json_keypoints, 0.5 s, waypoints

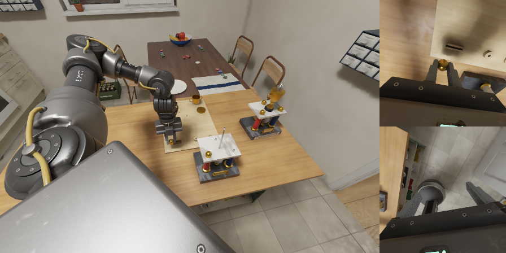R 527 -352 265, 0 0 -100, 0 -100 0, 110. L 368 391 75, -7 -10 -99, 79 -61 1, 23. Base. Head 41 48. Camera 110 52 636, 51 44 -74, 65 -76 0
{"right": {"points": [527.5, -351.6, 384.7, 527.4, -286.6, 264.7, 527.4, -416.6, 264.7]}, "left": {"points": [376.0, 402.3, 194.4, 384.7, 377.4, 75.4, 350.9, 403.6, 75.1]}, "base": [0.0, 0.0, 0.000], "head": [0.711, 0.834]}

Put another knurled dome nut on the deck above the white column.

{"right": {"points": [527.4, -352.0, 384.8, 527.4, -287.0, 264.9, 527.4, -417.0, 264.8]}, "left": {"points": [398.9, 354.5, 280.8, 402.5, 336.9, 161.7, 384.2, 344.8, 161.6]}}
